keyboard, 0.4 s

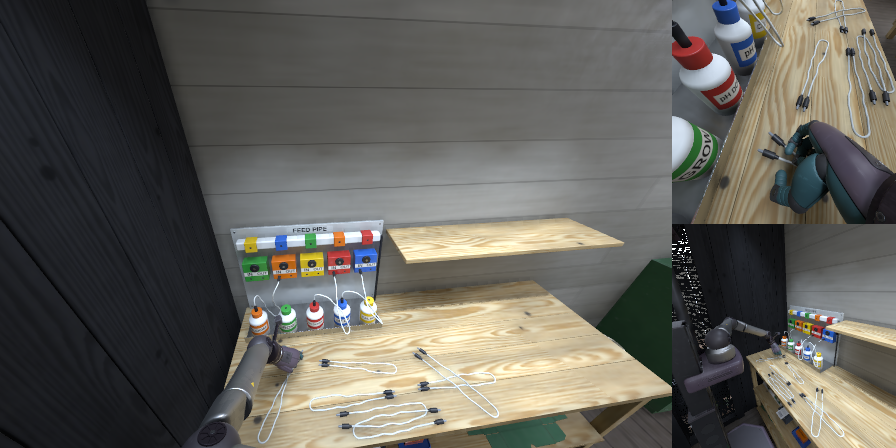R -191 884 542, -30 83 47, 93 36 -5, 13, tips 17 27 107, 17 67 108, 6 44 75, -10 40 66, -21 40 60. Base. Camera 930, 0 47 88, 100 0 0

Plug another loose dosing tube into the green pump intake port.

> f14 w4
